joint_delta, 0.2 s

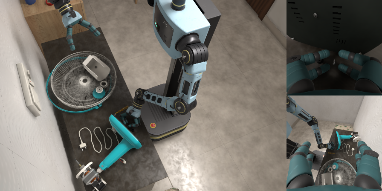R joints 84 22 -50 69 -65 96 -139, 506 -12 1330, -24 74 -63, 96 26 -5, 112, tips 19 -66 131, 19 66 131, -19 66 131, -19 -66 131. L joints 11 29 -69 84 -31 -77 -154, 409 240 773, 63 47 -61, 60 -80 0, 16, tips 19 16 109, 19 -16 109, -19 -17 109, -19 17 109. Torso joints 835. Camera 596 772 2234, -22 -42 -88, -92 39 4

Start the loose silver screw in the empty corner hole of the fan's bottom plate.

L504500502489503510501499t500501500i500500500m500500500r500500500
